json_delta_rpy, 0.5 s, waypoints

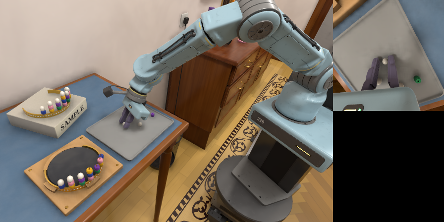R 683 -259 803, 47 1 -88, 3 -100 0, 20. Camera 905 257 1289, -49 -62 -61, -83 55 10

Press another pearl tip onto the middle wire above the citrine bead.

{"arm": {"position": {"x": -0.2, "y": 0.0, "z": 0.0}, "grip": 0.10}}
